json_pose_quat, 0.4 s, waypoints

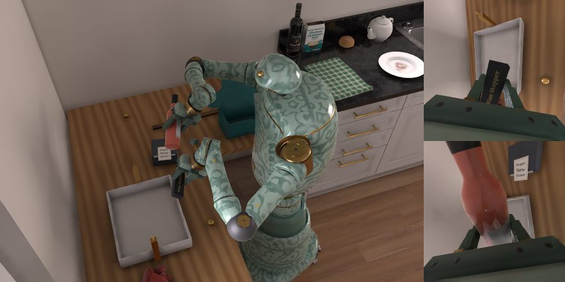R 485 -63 334, 65 1 -76, -75 -12 -65, 57. L 472 157 280, 55 -11 -82, -82 7 -56, 40. Base. Camera 440 1126 1467, -7 -70 -72, -99 12 -2
{"right": {"position": [0.485, -0.063, 0.334], "rotation": [0.236, -0.703, 0.620, -0.256], "gripper": 0.057}, "left": {"position": [0.472, 0.157, 0.280], "rotation": [0.176, -0.638, 0.710, -0.238], "gripper": 0.040}, "base": [0.000, 0.000, 0.000]}

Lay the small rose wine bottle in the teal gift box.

{"right": {"position": [0.483, -0.063, 0.336], "rotation": [0.237, -0.703, 0.619, -0.258], "gripper": 0.047}, "left": {"position": [0.471, 0.157, 0.280], "rotation": [0.177, -0.638, 0.710, -0.239], "gripper": 0.038}, "base": [-0.028, 0.009, -0.242]}
